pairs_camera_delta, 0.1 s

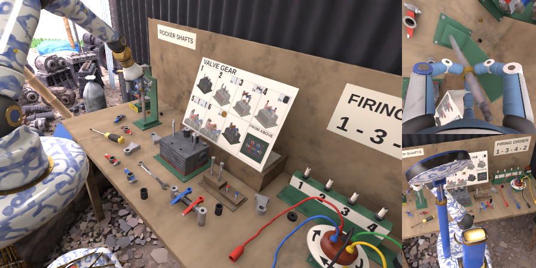R -277 -206 1063, 23 62 75, 68 -65 33, 23, tips 0 -20 130, 16 9 132, -18 10 132. Base. Camera 609, 7 -84 -54

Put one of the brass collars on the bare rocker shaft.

position x=-3 y=+25 z=+17 rotation rx=+5.9 ry=+3.4 rz=-4.5 grip=-15 thumb thumb_x=+0 thumb_y=+5 thumb_z=-2 index index_x=-5 index_y=-4 index_z=-4 middle middle_x=+7 middle_y=-4 middle_z=-4 | base forward=+0 left=+0 turn_left=+0.0
